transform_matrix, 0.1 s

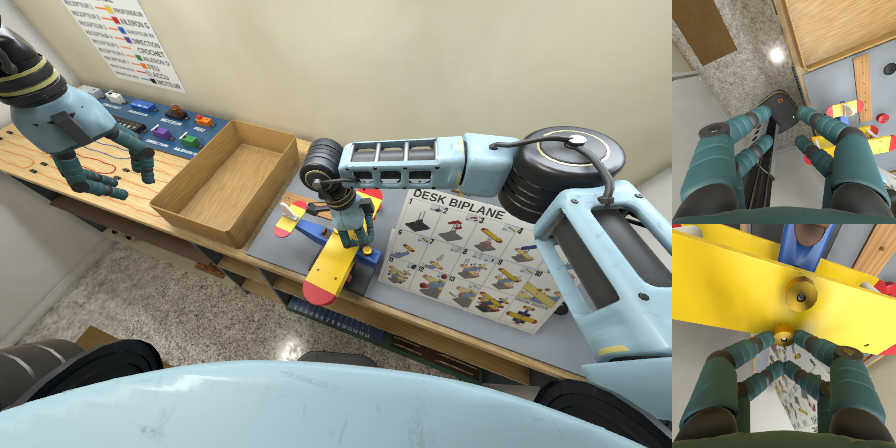R 403 -34 211, -5 -39 -92, 99 -11 0, 16, tips 18 -16 130, 19 16 131, -19 4 127, -19 -6 127. L 359 357 416, 0 0 -100, 80 -60 0, 26, tips 19 21 131, 19 -21 131, -19 -21 131, -19 21 131. Base. Head 5 57. Camera 123 8 693, 54 4 -84, 8 -100 0
right matrix: 0.101 0.994 -0.046 0.403 0.915 -0.111 -0.388 -0.034 -0.391 -0.003 -0.920 0.211; gripper: 0.016; thumb: 0.018 -0.016 0.130; index: 0.019 0.016 0.131; middle: -0.019 0.004 0.127; ring: -0.019 -0.006 0.127
left matrix: 0.603 0.797 -0.002 0.359 0.797 -0.603 0.000 0.357 -0.001 -0.001 -1.000 0.416; gripper: 0.026; thumb: 0.019 0.021 0.131; index: 0.019 -0.021 0.131; middle: -0.019 -0.021 0.131; ring: -0.019 0.021 0.131
base: 0.000 0.000 0.000
head: 0.080 0.998

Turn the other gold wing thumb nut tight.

right matrix: 0.577 0.781 -0.239 0.397 0.719 -0.624 -0.306 -0.031 -0.389 0.005 -0.921 0.211; gripper: 0.001; thumb: 0.018 0.004 0.121; index: 0.019 -0.016 0.113; middle: -0.019 -0.015 0.115; ring: -0.019 0.014 0.115
left matrix: 0.603 0.798 -0.002 0.359 0.798 -0.603 -0.001 0.357 -0.002 -0.001 -1.000 0.416; thumb: 0.019 0.022 0.131; ring: -0.019 0.020 0.130
